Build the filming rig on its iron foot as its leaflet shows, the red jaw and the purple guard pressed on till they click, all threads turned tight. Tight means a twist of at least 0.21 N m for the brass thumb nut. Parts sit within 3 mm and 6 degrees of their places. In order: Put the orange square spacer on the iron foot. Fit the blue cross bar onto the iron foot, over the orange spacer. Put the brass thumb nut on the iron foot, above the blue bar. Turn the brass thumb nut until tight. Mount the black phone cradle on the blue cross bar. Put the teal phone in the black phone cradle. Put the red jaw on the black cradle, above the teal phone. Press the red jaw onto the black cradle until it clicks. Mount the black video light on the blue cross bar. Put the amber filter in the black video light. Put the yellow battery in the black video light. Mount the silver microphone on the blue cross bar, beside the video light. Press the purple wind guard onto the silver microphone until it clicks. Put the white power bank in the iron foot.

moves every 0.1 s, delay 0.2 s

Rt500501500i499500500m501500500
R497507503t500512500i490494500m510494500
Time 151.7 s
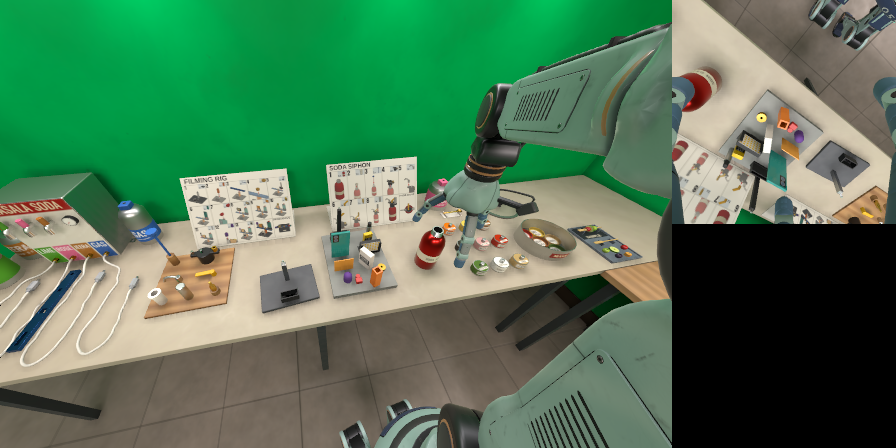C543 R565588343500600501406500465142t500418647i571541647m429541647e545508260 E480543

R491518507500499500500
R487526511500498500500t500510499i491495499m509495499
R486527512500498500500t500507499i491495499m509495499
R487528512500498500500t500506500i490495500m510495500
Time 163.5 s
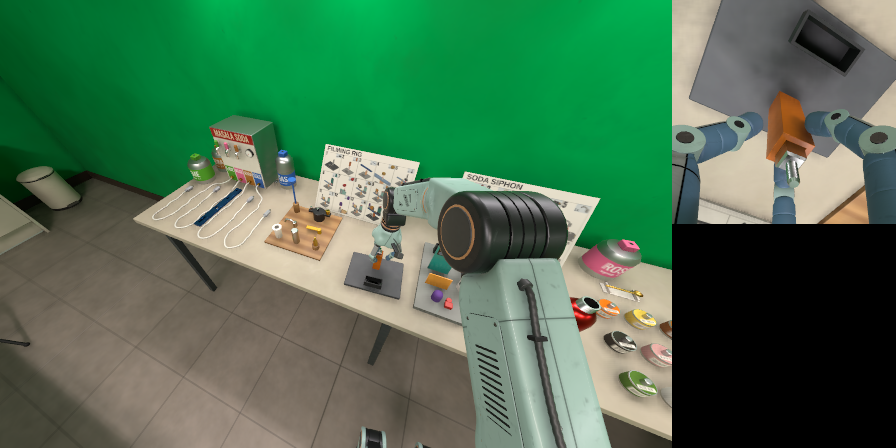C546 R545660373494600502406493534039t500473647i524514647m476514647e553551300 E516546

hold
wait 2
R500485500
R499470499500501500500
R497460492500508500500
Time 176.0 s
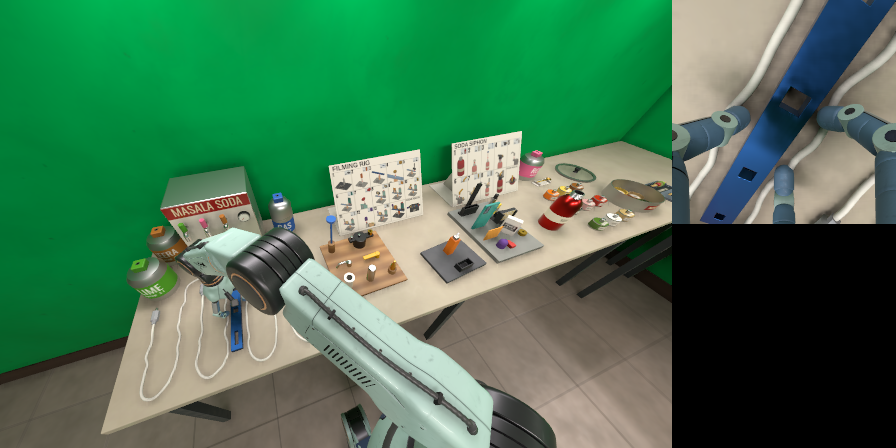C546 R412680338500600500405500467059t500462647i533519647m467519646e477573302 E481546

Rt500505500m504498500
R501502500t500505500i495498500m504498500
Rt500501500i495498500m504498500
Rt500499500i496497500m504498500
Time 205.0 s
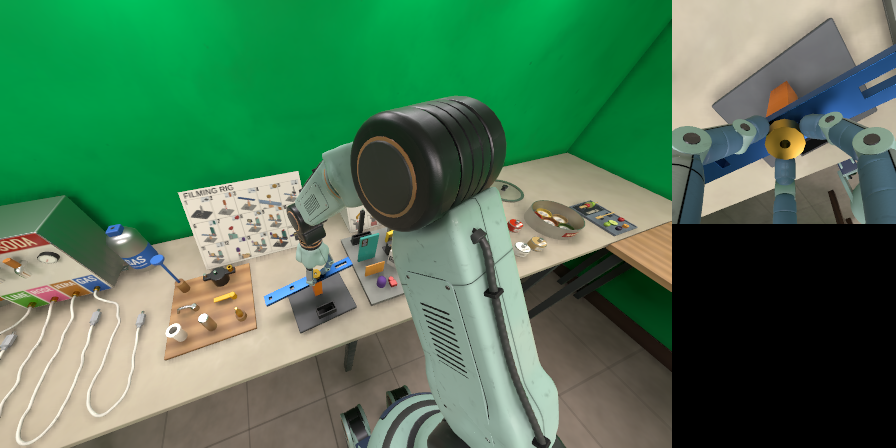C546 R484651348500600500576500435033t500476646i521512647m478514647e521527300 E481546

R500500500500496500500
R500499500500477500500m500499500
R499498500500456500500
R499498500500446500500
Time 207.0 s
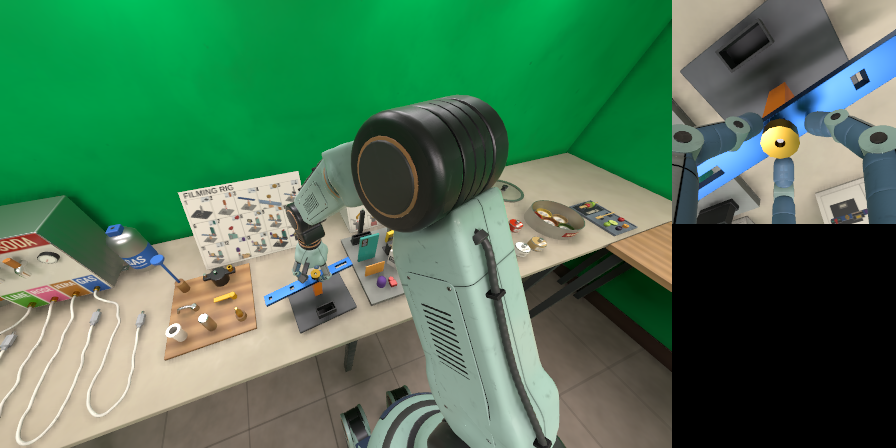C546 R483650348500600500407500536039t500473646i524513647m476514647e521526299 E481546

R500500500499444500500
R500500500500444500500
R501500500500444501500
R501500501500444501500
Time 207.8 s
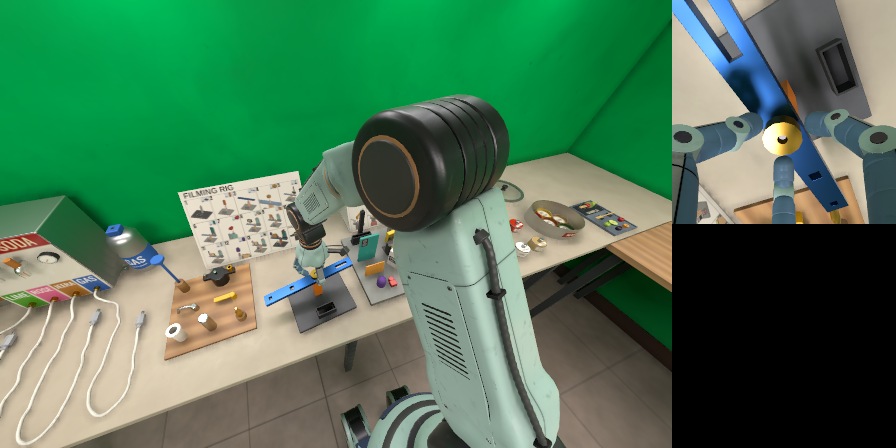C546 R484650348500600500474500404039t500473646i524513647m476514647e521526300 E481546

R500502501499448501500t500504501i495498500m505497500
R500502501500468500500
Rt500504501i495497500m505497500
R500500500500498500500t500506500i499499500m505497500
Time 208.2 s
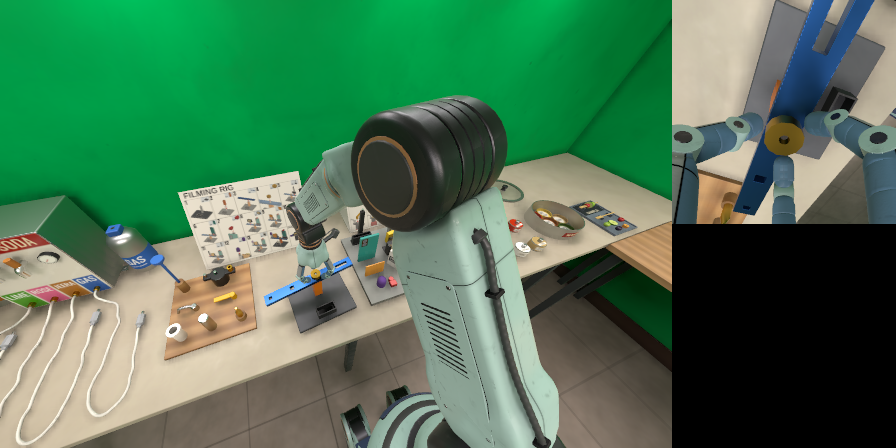C546 R484650348500600500542500409032t500475647i521512647m479512647e521527300 E481546

Rt500506500m505497500
Rt500502499i498499499m502499499
Rt500506497i490494496m509495496
Rt500511495i484491493m514492492
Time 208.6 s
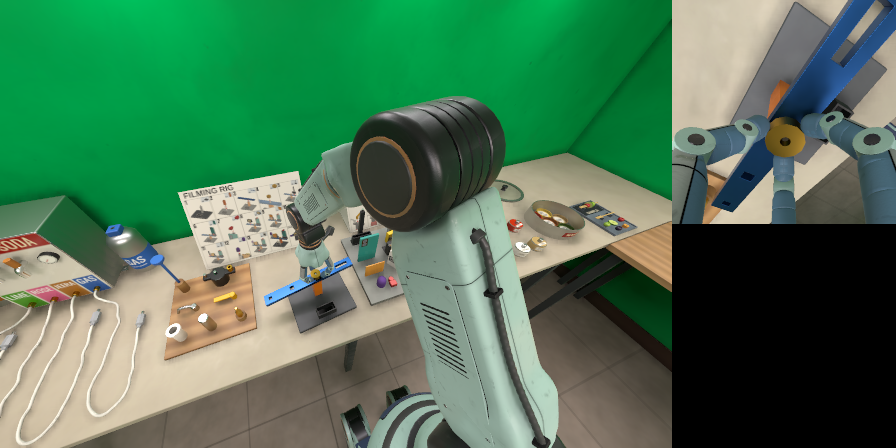C546 R484650348500600500543500410026t500479647i520512647m482510647e521527300 E481546

Rt500511495i484491492m515491492
Rt500511495
hold
Rt500511495m515491492
Ri484491492
R500500500500504500500t500512495m516491491
R500500500501523500500i483491492
R500500500501544500500t500512494m517490490
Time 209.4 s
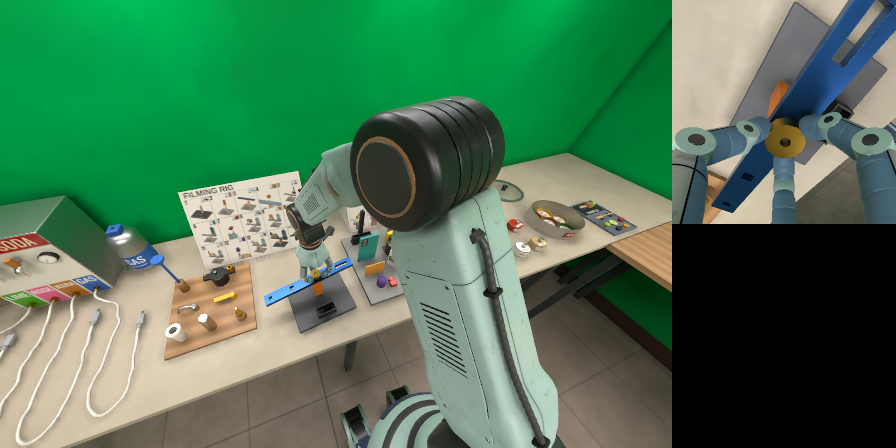C546 R484651348500600500537500407025t500480647i519511647m483510647e521527300 E481546

R500500500500554500500i482491491
R500500500500556500500t500514493i480490489m518489489
R500499500500556499500t500515493i479490489m519489489
R500499500500556499500
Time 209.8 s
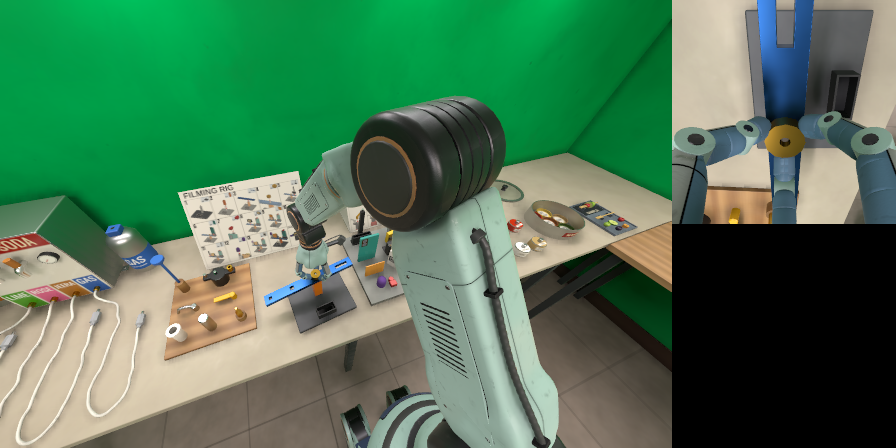C546 R484651348500600500460500408025t500480646i519510646m483510646e521527300 E481546

R499500500501556500500
R500499500501556500500
R500499500501556500500
R499500500500556499500
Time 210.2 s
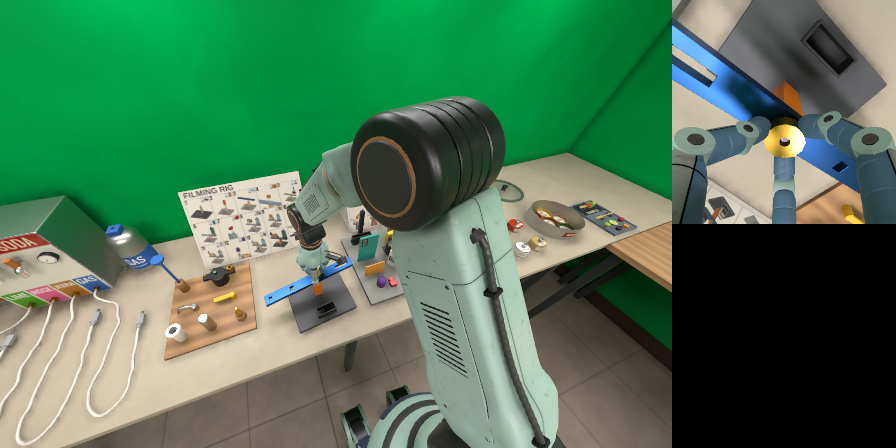C546 R484651348500600500405500468025t500480646i519510646m483510646e521527300 E481546

R499499499500556500500
R499499500501556500500
R499500500501556500500i480492490m519489489
R499500500500557500500
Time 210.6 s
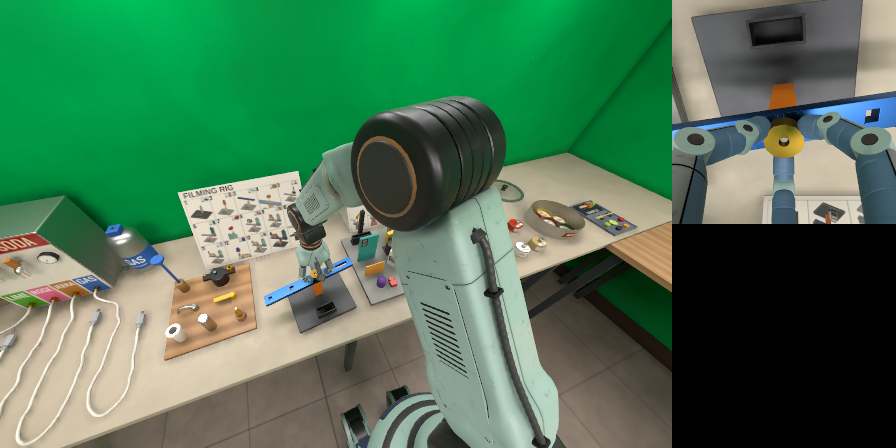C546 R484651348500600500413500549025t500480646i519510646m483509646e521527300 E481546

R499499500500557500500
R499499500500556499500
R499500500501556499500
R499500500501556500500
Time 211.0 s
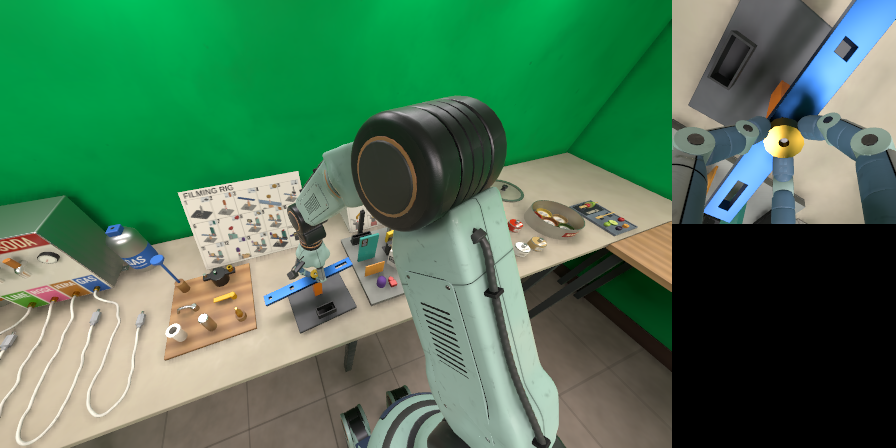C546 R484651348500600500479500598025t500480646i518511646m482509646e521527300 E481546

R499499500501555500500
R499499500500556500500
R499500500500556500500
R499500500501556500500
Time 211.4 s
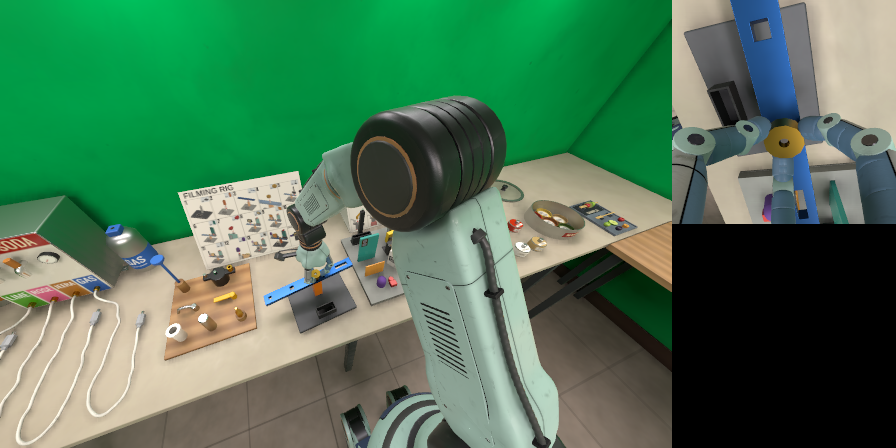C546 R484651348500600500549500587025t500480646i518511646m482509647e521527300 E481546

R499499500501556499500
R499499500500556499500
R500500500500557500500
R500500500501556500500
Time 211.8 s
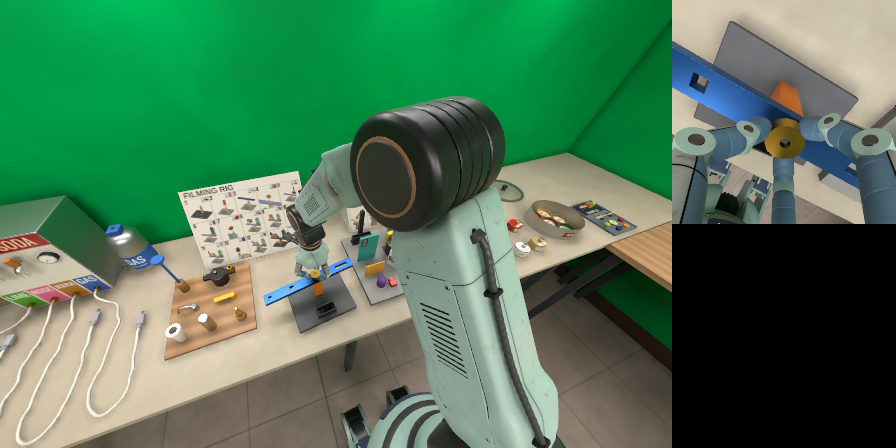C546 R484651348500600500599500511025t500481646i518511646m482510647e521527300 E481546

R500499500501556499500
R499500500500552499500t500511495i485492493m516492492
R499500500500533500500t500504499i495497498m505497498
Rt500499500i500501500m499500500
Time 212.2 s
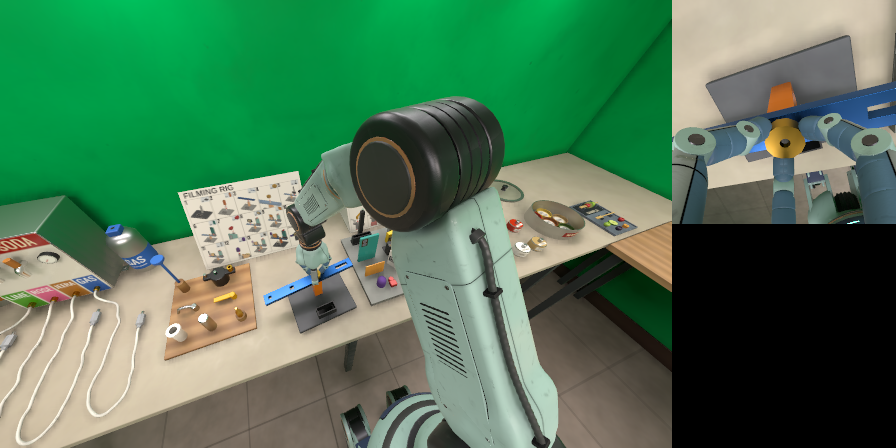C546 R484651348500600500583499444025t500481646i519511646m483510647e521527300 E481546

R500500500500502500500t500497500i502502500m497501500
R500500500t500495500i503502500m495502500
Rt500493500i504502500m494502500
Rt500495500m496502500
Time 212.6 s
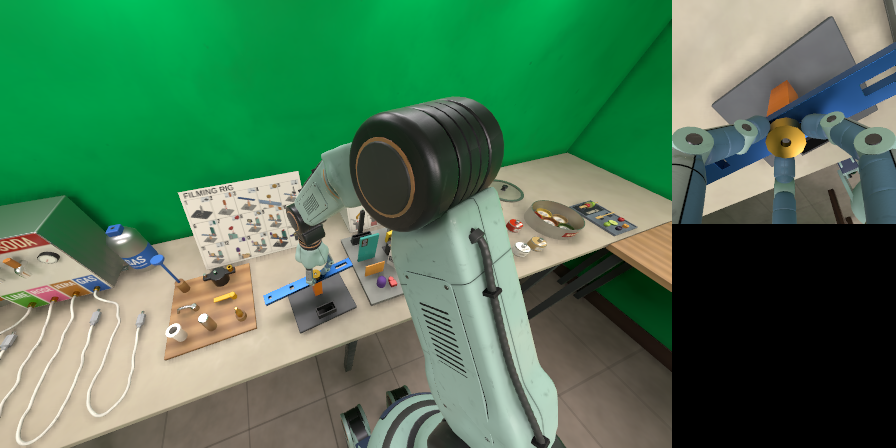C546 R484651348500600500576500435033t500476647i522513647m479512647e521527300 E481546

Ri501500500
R500500500500496500500
R500498500500477500500
R500497500500456500500
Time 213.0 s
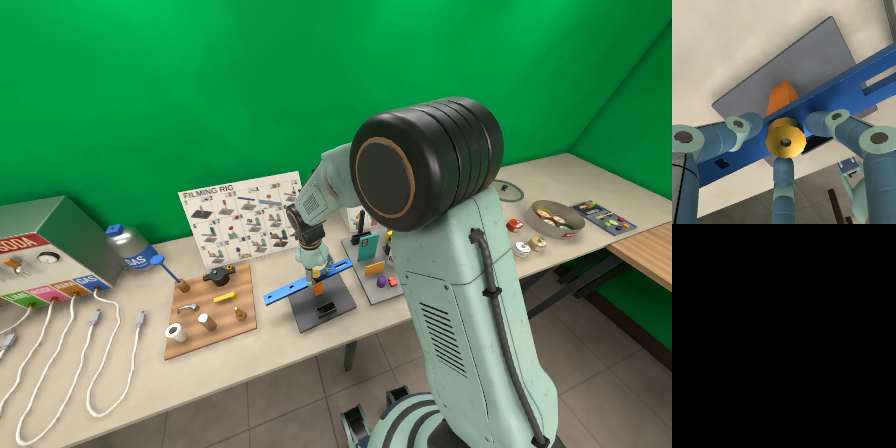C546 R484651348500600500578500437039t500472646i524514647m476514647e521527300 E481546

R500498500500446501500
R500500500499444501500
R501500500499444500500
R500500500500445500500
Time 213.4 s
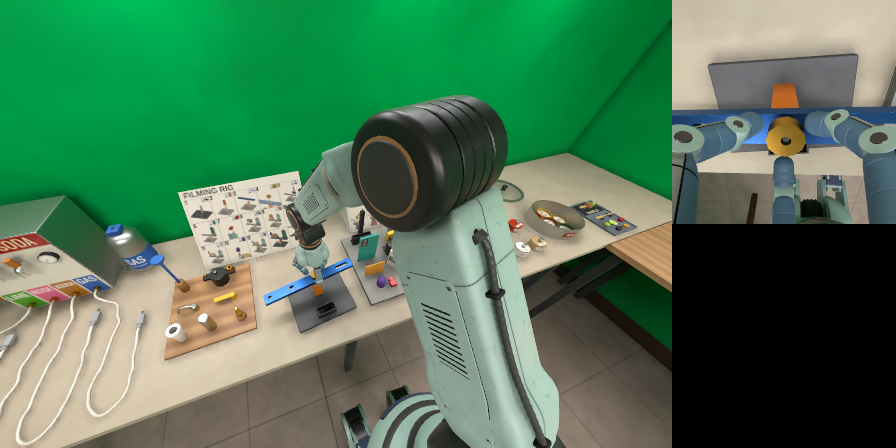C546 R484650348500600500599500515039t500472646i524514647m476514647e521526300 E481546

R500500500500444501500
R500500500499444500500
R500500500499444500500
R500500500499444501500
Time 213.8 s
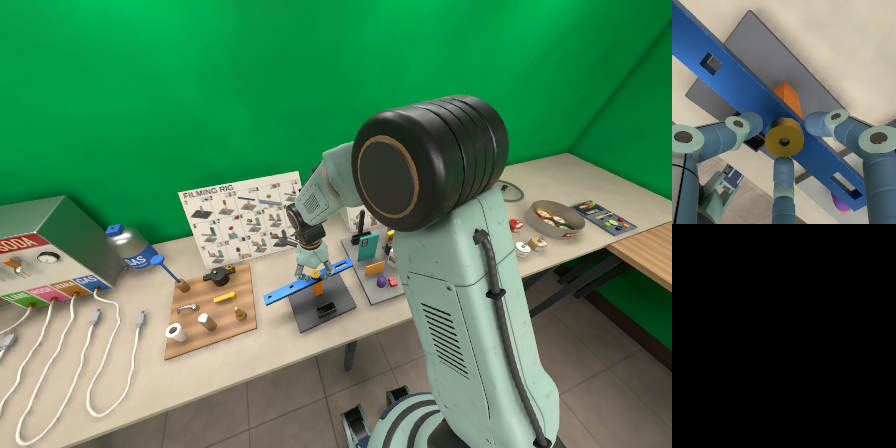C546 R484650348500600500563500578039t500472646i524514647m476514647e521526300 E481546

R501500500500444501500
R500500500500444500500
R500500500499444500500
R500500500499445500500
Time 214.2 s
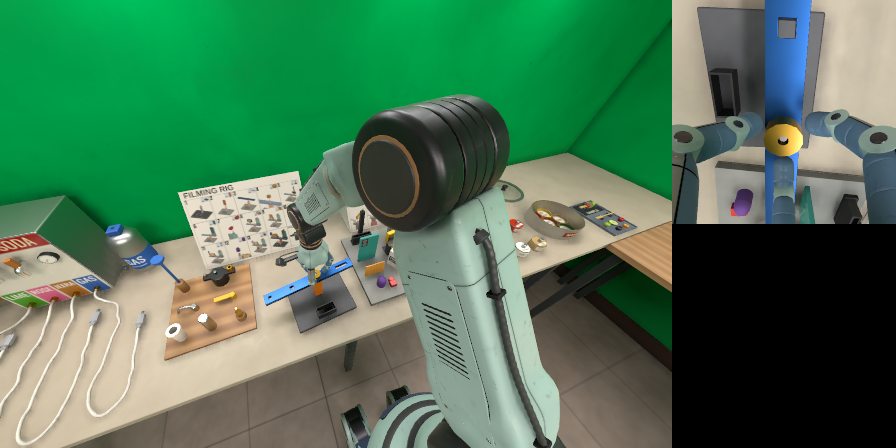C546 R484650348500600500474500597039t500472646i524514647m476514647e521526300 E481546

R500500500500444500500
R500500500500444501500
R500500500499444500500
R500500500499444500500
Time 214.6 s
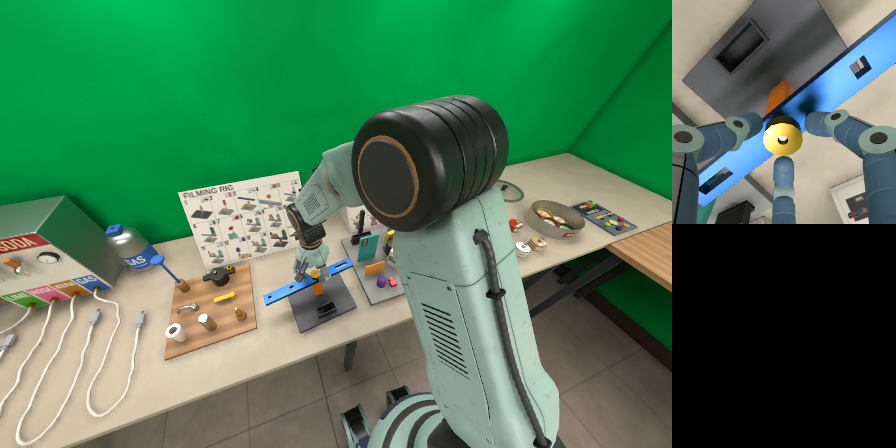C546 R484650348500600500417500555039t500472646i524514647m476514647e521526300 E481546

R499500500499444500500
R500500500500444500500
R500500500500445501500
R500500500499444501500
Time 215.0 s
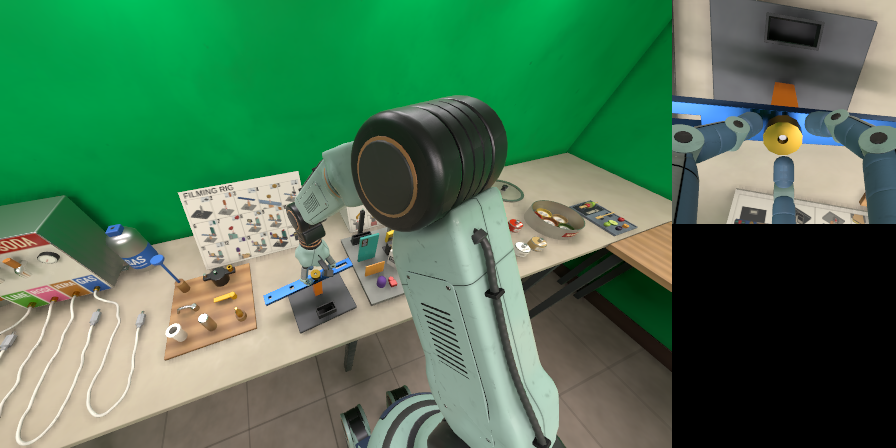C546 R484650348500600500403500475039t500472646i524514647m476514647e521526300 E481546

R500500500499444500500
R500500500500444500500
R500500500500444500500
R500500500500444500500
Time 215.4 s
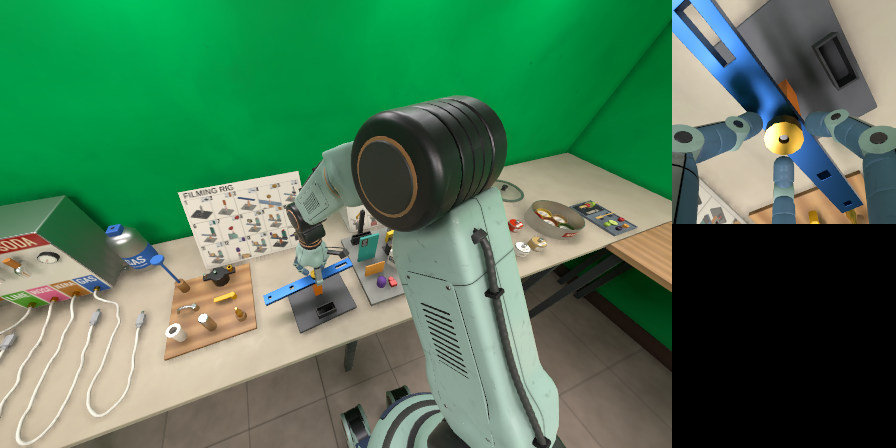C546 R484650348500600500463500407039t500472646i524514647m476514647e521526300 E481546

R500501500499444501500
R500502500499448501500t500505500i495497500m505497500
R500502500500467500500
Rt500505500i495497500m505497500
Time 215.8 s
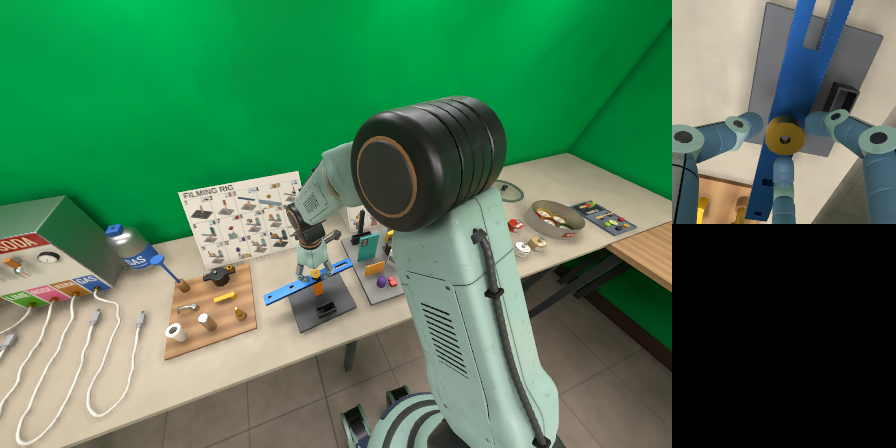C546 R484650348500600500534500406037t500473646i523513647m477513647e521527300 E481546

R500501500500498500500t500505500i495497500m505497500
R500500500t500505500i499500499m505497499
Rt500501500i497498499m502499499
Rt500506497i490494495m509495495
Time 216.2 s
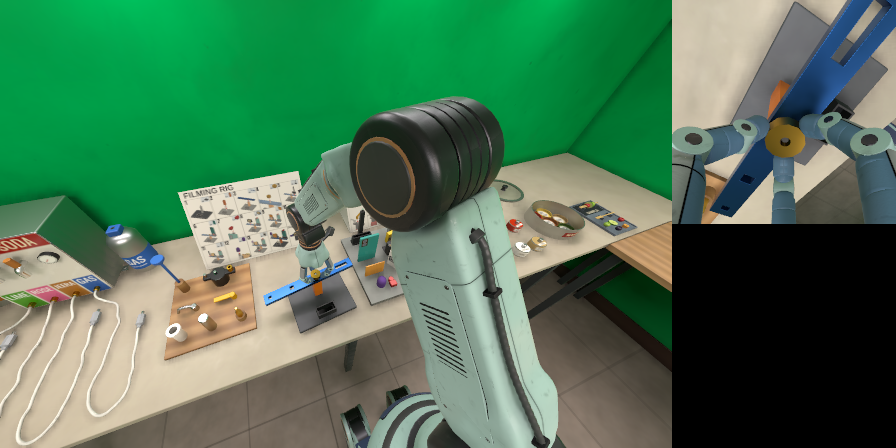C546 R484651348500600500543500410027t500479647i519511648m481510647e521527300 E481546

Rt500510495i484490492m515492492
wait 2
R500500500500524500500i485492493
R500500500501547500500m513493494
R500500500501555500500
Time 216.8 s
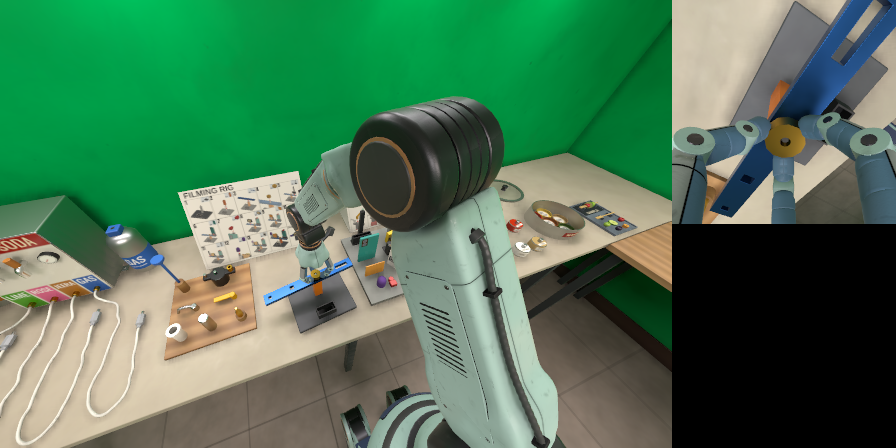C546 R484651348500600500521500402025t500480646i519510647m483510646e521527300 E481546

R500500500500556500500t500511495i483491491m515492492
R500500500500556500500t500513494i481490490m516491491
R500500500500556499500t500514493i479489489m518490490
R500500499500556499500
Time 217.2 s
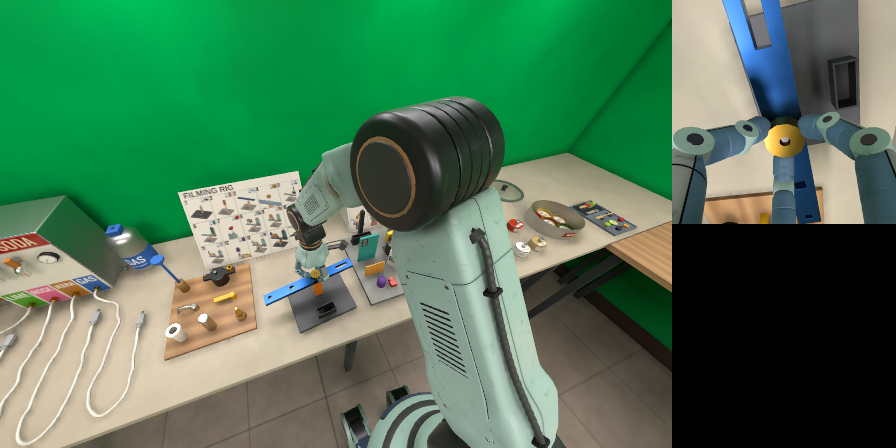C546 R484651348500600500442500419024t500480646i519510647m483509646e521527300 E481546

R500500499501556500500m518491490
R500500499501556500500i480490489
R500500499500557500500
R500500499500557500500
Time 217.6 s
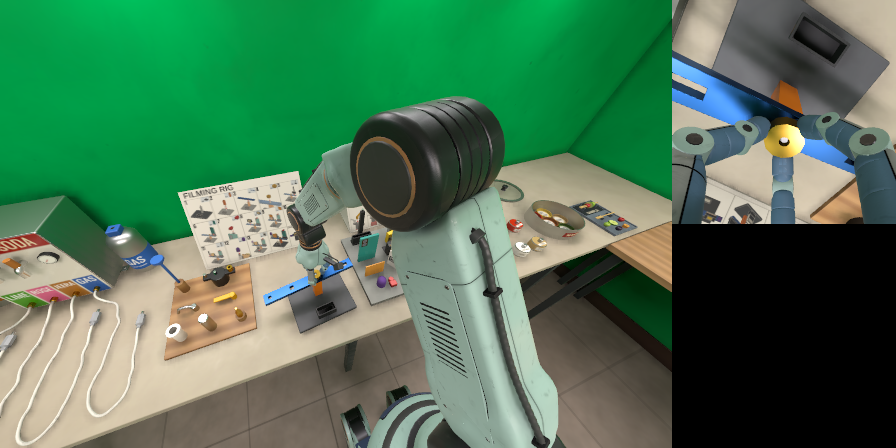C546 R484651348500600500402500478024t500479646i518510646m483509646e521527300 E481546

R499500499500556499500
R499500499500555499500
R499500499501555500500
R499499499501556500500
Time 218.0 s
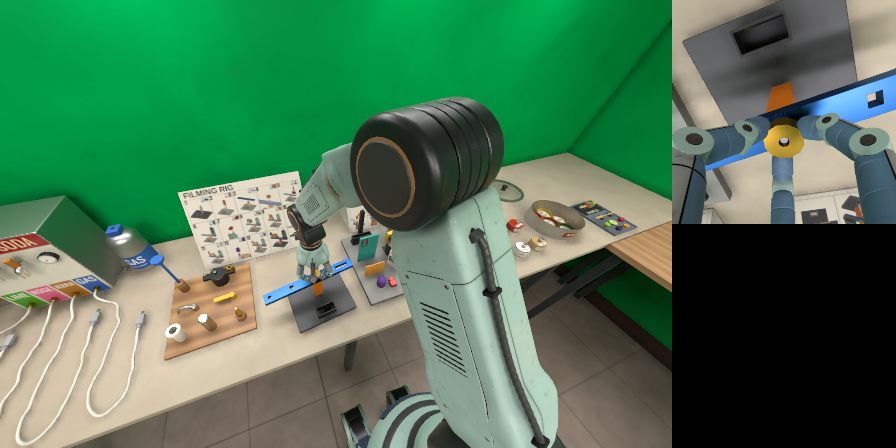C546 R484651348500600500425500566024t500479646i518510646m482509646e521527300 E481546

R499499499500556500500
R498500499500556500500
R498500500501556500500
R498500500501556500500
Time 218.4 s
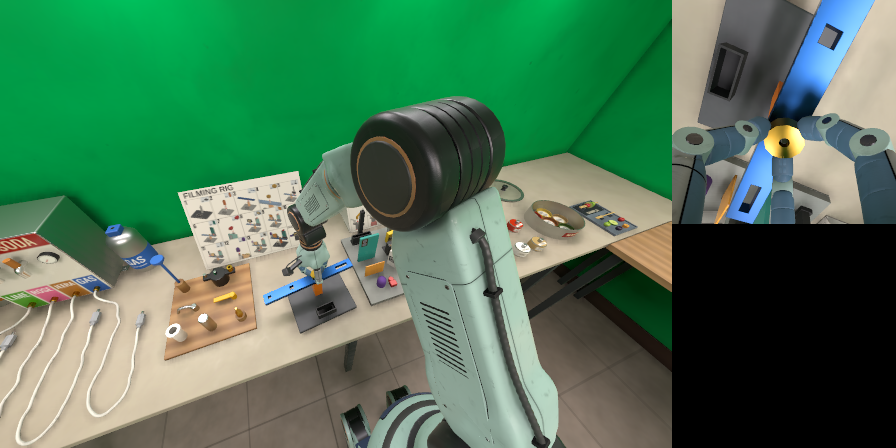C546 R484651348500600500489500599024t500480646i517510646m482509646e521527300 E481546

R498499500501556500500i482488490m520492490
R498499500500556500500
R499500500500556500500
R499500501501556499500
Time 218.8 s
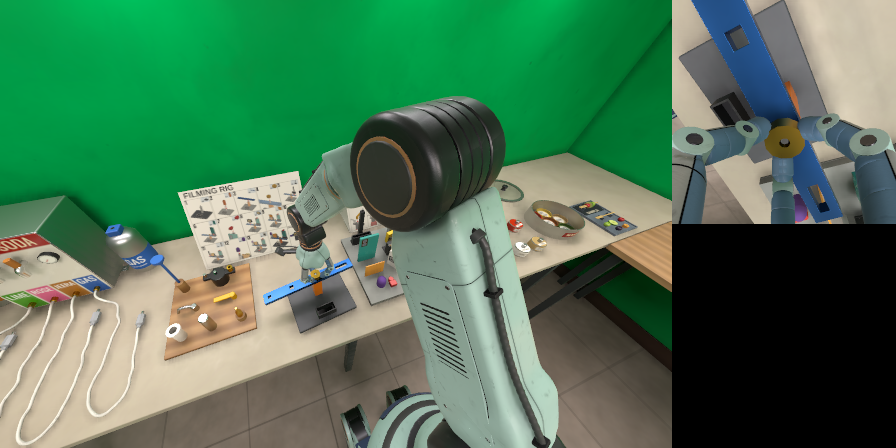C546 R484651348500600500567500574024t500480646i518510646m482510646e521527300 E481546

R499500501501556499500
R499500501501556500500
R499500501501556500500
R499500501500555500500
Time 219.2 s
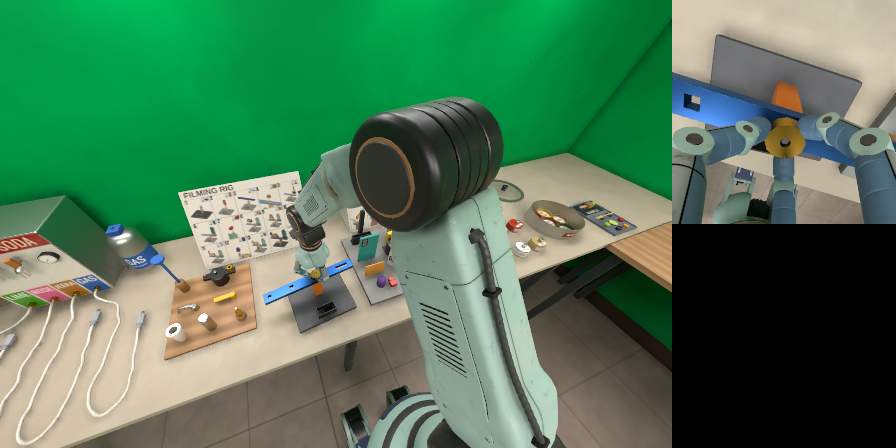C546 R484651348500600500599500490024t500480646i518510646m483510646e521527300 E481546

R499500501500552500500t500510496i485492493m515493493
R500500501501533500500t500503499i494497498m505497498
R500500500501512500500t500499500i501500500m499500500
R500500500500502500500t500497500i502501500m497501500
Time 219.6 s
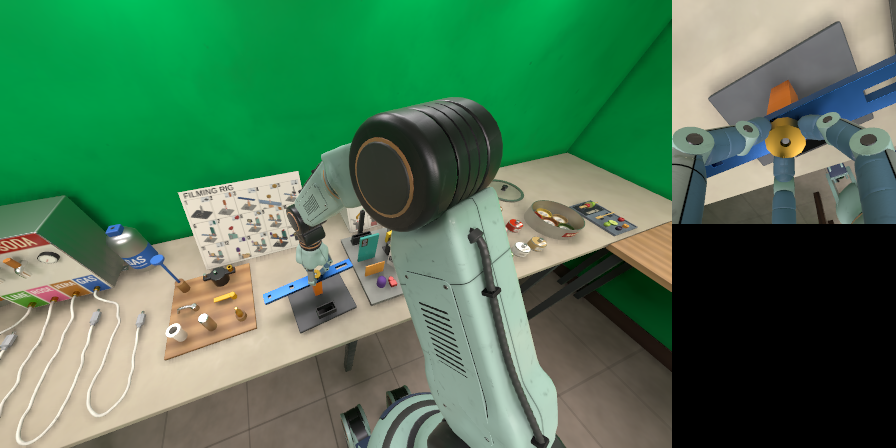C546 R484651348500600500577500436025t500480646i519510647m483510646e521527300 E481546

Rt500495500i504502500m496502500
Rt500494500i504503499m494503500
Rt500496500m496503500
hold
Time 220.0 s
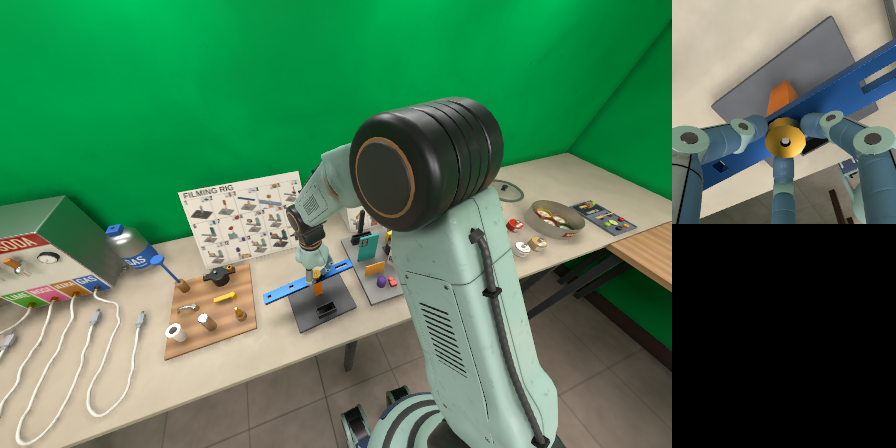C546 R484651348500600500576500435036t500473646i523513647m477513647e521527300 E481546

R500500500500496500500
R500498500500477500500
R500497500500456500500
R500498500499446500500
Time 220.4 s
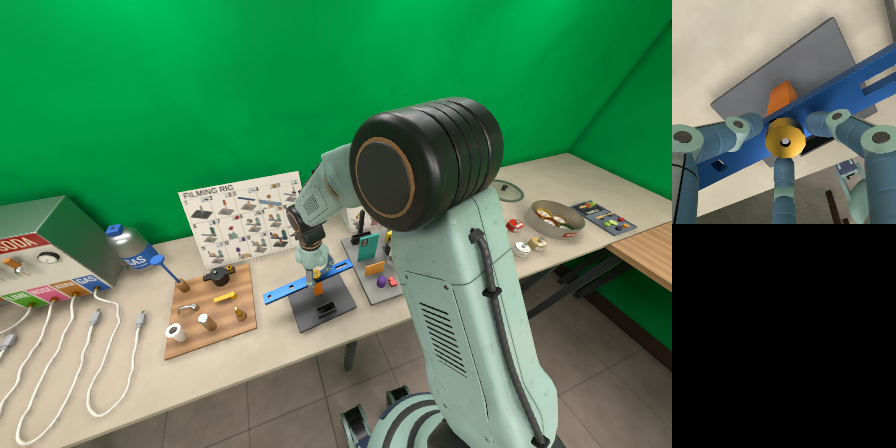C546 R484651348500600500589500454039t500473646i524514646m476514647e521527300 E481546

R500499500499444500500
R500500500499444501500
R500500500499444501500
R500500500500444500500
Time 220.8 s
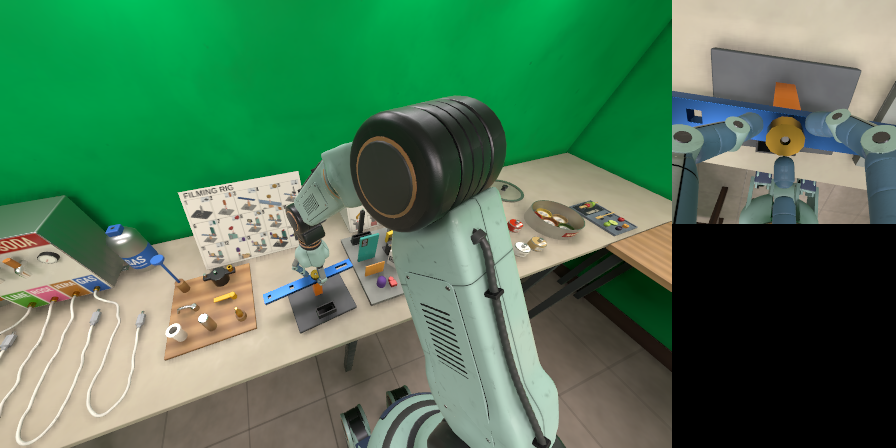C546 R484650348500600500597500526039t500473646i524514646m476514647e521526300 E481546

R500500500500445500500
R500500500499444500500
R500500500499445501500
R500500500499444501500
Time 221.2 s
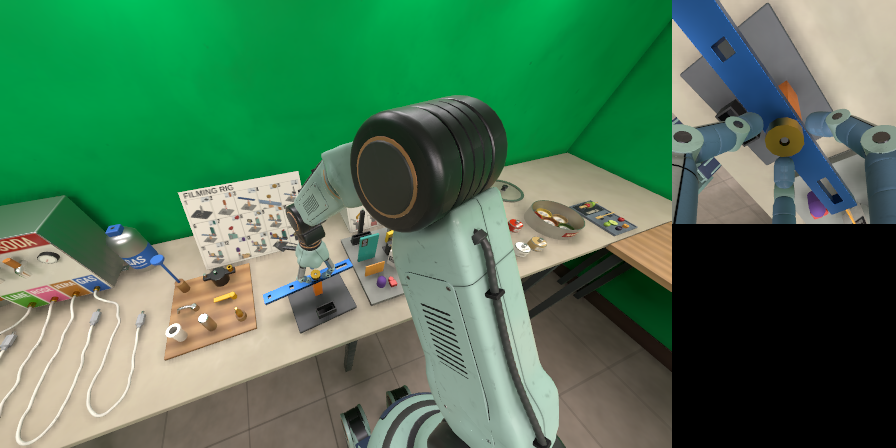C546 R484650348500600500546500589039t500473646i524514646m476514647e521526300 E481546

R501500500500444500500
R500500500500444500500
R500500500499444500500
R500500500499444500500
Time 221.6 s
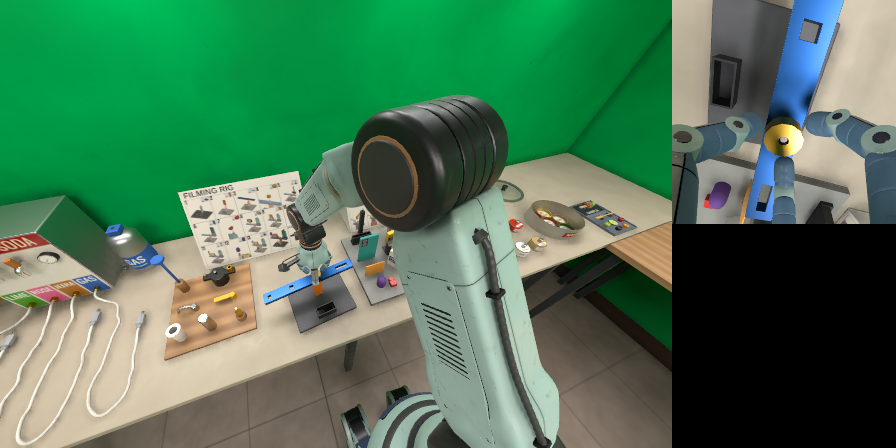C546 R484650348500600500465500594039t500473646i524514646m476514647e521526300 E481546

R500500500499444500500
R500500500499444501500
R500500500500444501500
R500500500500444500500
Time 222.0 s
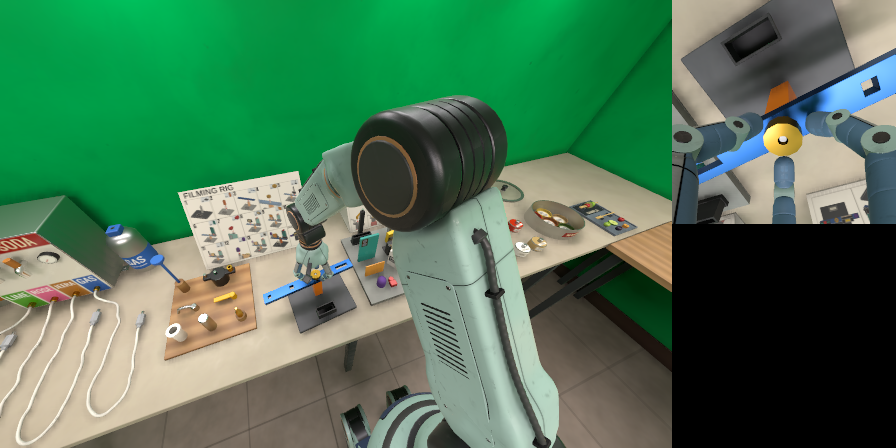C546 R484650348500600500404500526039t500473646i524514646m476514647e521527300 E481546

R500500500500444500500
R500500500499445500500
R500500500499444500500
R500500500500445500500
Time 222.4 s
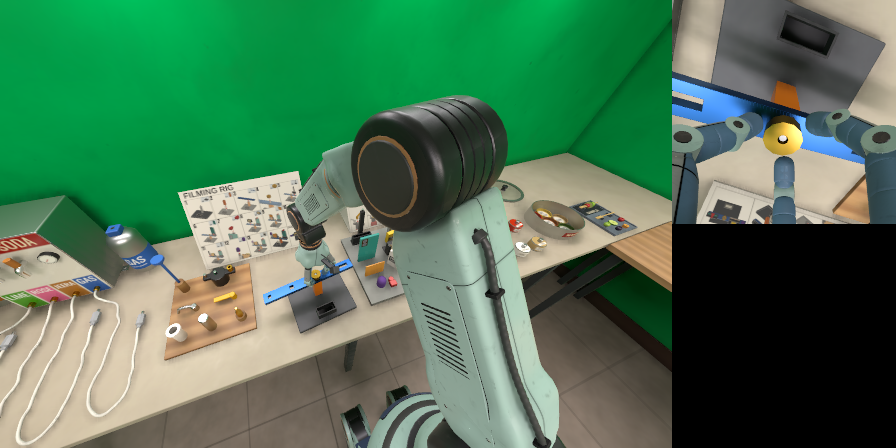C546 R484650348500600500416500447039t500473646i524514646m476514647e521526300 E481546

R500500500500444501500
R500500500499444501500
R500501500499444500500
R500502500500445500500
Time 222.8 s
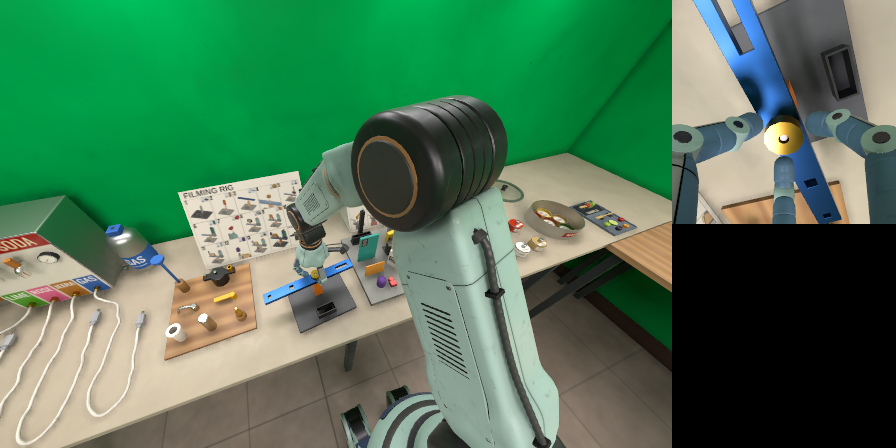C546 R484650348500600499484499401039t500473646i524514646m476514647e521527300 E481546

R500502500500448500500t500504500i497498500m504497500
R500502500500467500500
R500501500500488500500i497498500m504497500
R500500500t500504501i496498501m504498500
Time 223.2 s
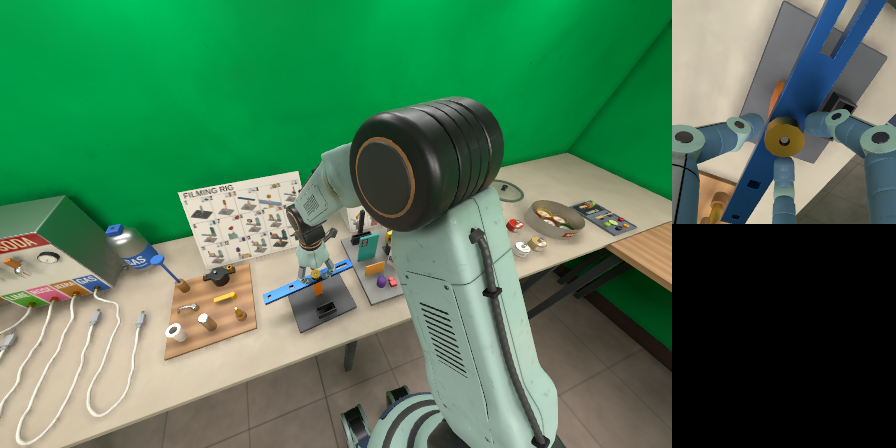C546 R484651348501600500542500409033t500476646i522513646m479512647e521527300 E481546

Rm504498500
Rt500504500i496498500m504498500
Rt500503499i496498498m504498498
Rt500508496i489493494m511494494
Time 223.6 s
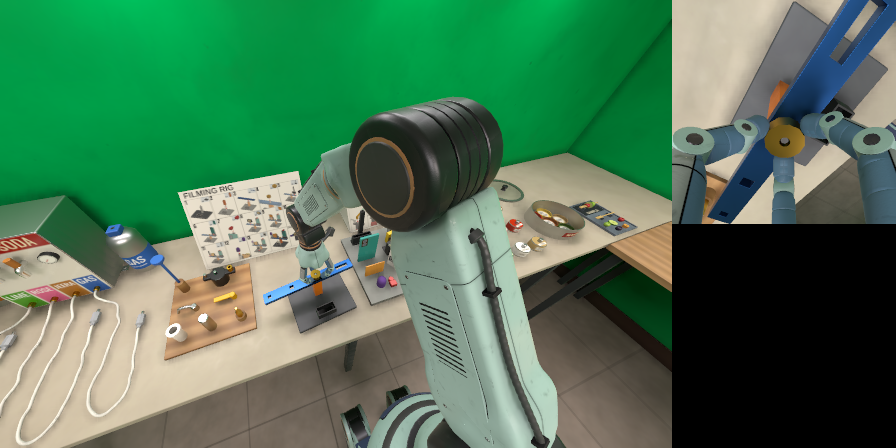C546 R484651348501600500543500409027t500479647i520511647m482510647e521527300 E481546

Rt500514493i482490490m517490490
Rt500515492i480489489m519489489
Rt500514493i481489490
Rm518489490
Rt500509496i488491494m512492494
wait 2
R500499500500523500500i487492494
R500499501500546500500
R500500501501555500500t500511495i486492493m513491493
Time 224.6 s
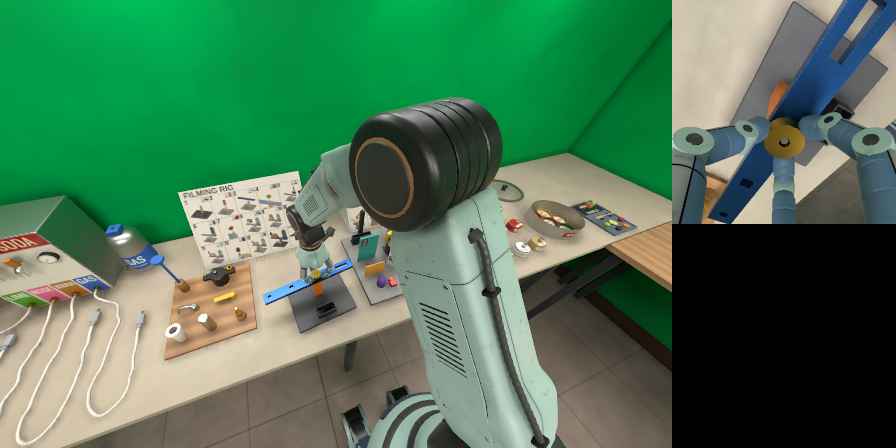C546 R484651348501600500539500408025t500480646i519511646m483510646e521527300 E481546

R500500501501556500500t500512495i484491492m515490492
R500499501501555500500t500513494i482490491m516489491
R501499501500556500500t500514494i481490490m517488490
R501500500500556500500
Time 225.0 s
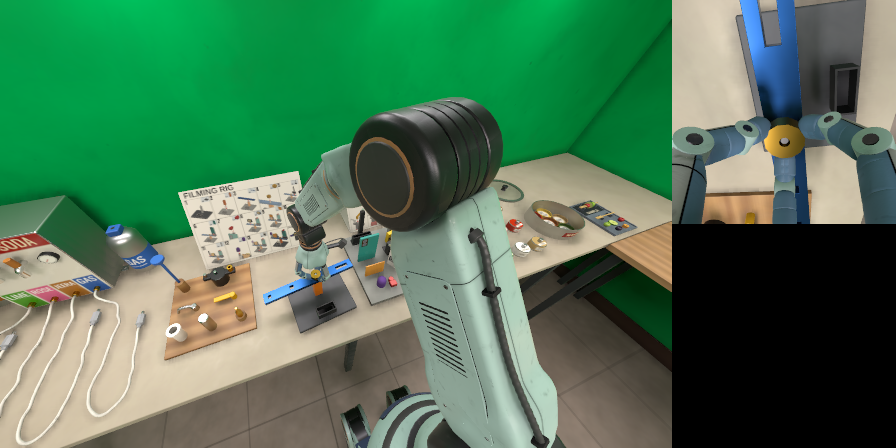C546 R484651348500600500450500413025t500480646i519511646m484511646e521527300 E481546

R501500500500555499500m516488490
R501499500500556499500
R501499500501556499500
R501500500501556500500
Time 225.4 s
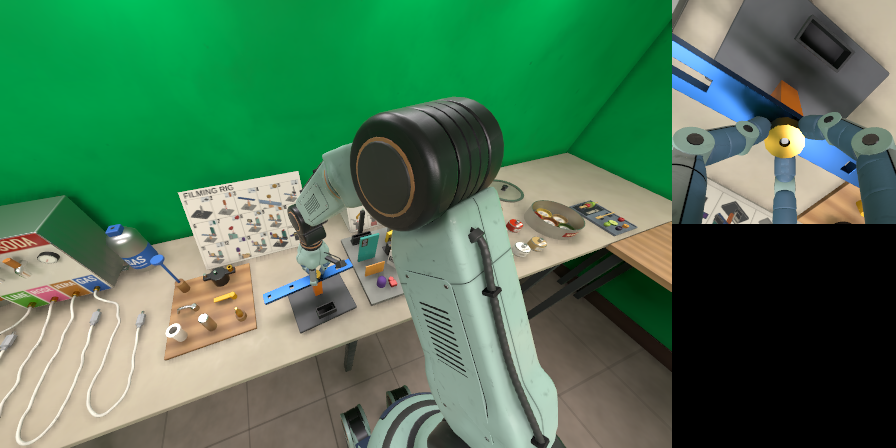C546 R484651348500600500402500479025t500480646i519511646m483510646e521527300 E481546

R501500499501556500500
R501499499500556500500
R500499499500556500500
R500500499500556499500
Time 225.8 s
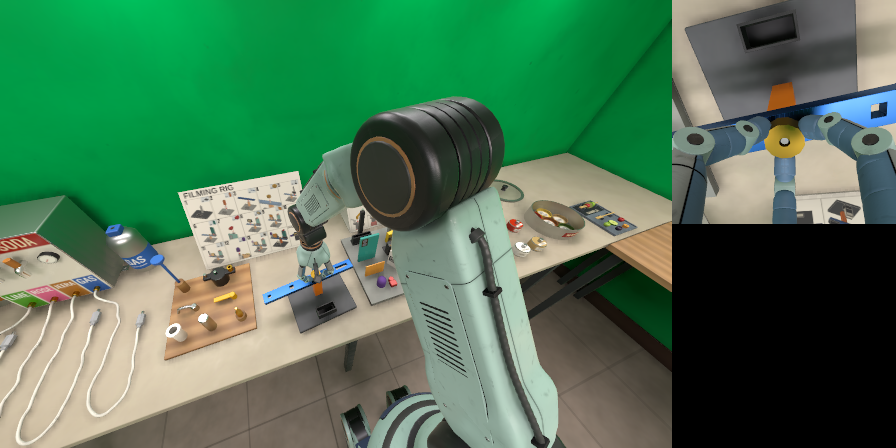C546 R484651348500600500418500558025t500480646i519511646m483510646e521527300 E481546

R500500499500556499500
R500499499501556500500
R500499499501556500500
R500500499500556500500t500514493m516487490
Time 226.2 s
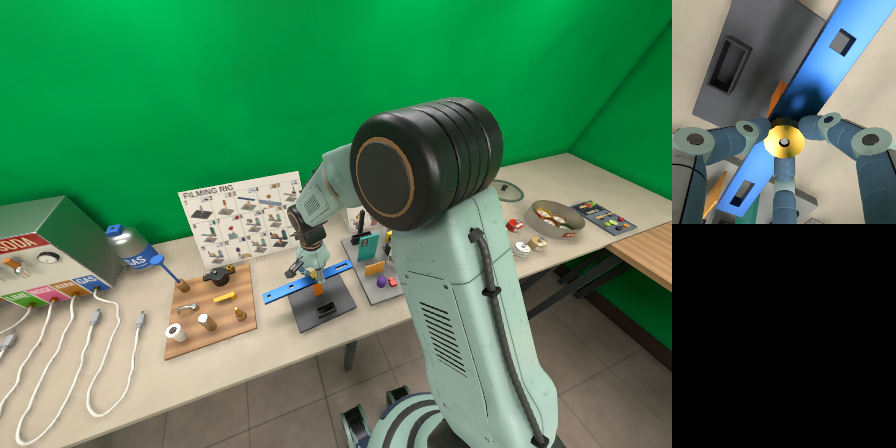C546 R484651348500600500488500599025t500480646i519511646m483510646e521527300 E481546

R500500499500556500500
R499499499501556499500
R499499499501556499500
R499500500500556500500
